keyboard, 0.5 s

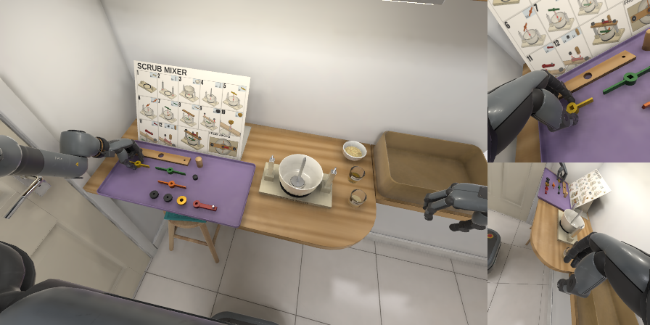R 470 528 233, 1 100 0, -77 1 64, 35, tips 17 21 123, 26 72 125, 6 73 124, -13 41 67. L -392 692 527, 20 97 -10, -24 -4 -97, 9, tips 16 -28 123, 25 -64 125, 6 -43 75, -13 -40 67. Base. Head 11 53. Camera 712, 0 80 61, 100 0 0

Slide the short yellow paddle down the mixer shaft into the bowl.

L> x9 thumb 1 -11 -4 index 0 11 -4 middle 0 0 -2 ring 0 0 -3
